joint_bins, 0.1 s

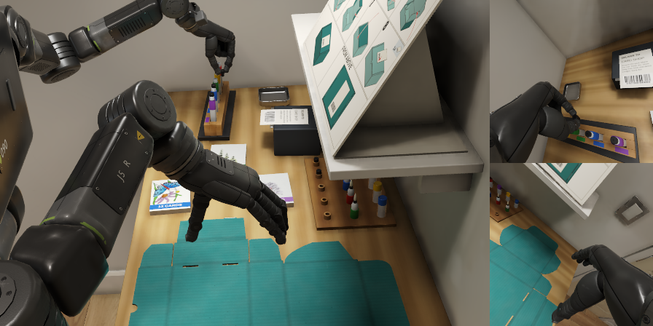R joints 90 60 -78 133 61 -87 72, 407 -199 262, 0 0 -100, 100 0 0, 96, tips 15 -12 123, 21 106 124, 4 106 125, -13 107 122, -28 104 102. L joints 5 59 19 94 48 -76 19, 432 583 155, 2 -4 -100, -90 -44 0, 0, tips 15 -35 125, 16 -57 126, 6 -44 64, -10 -42 57, -22 -41 52. Torso joints 313. Base. Camera 384 -882 807, 5 84 -54, 99 -9 -5

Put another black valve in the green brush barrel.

128 128 128 128 128 128 128 255 128 128 128 128 128 128 128 128 128 128 128 128 128 128 128 124 128 133 125 129 130 123 0 128 128 128 128 128 128 128 128 128 128 128 128 128 128 128 128 128 128 128
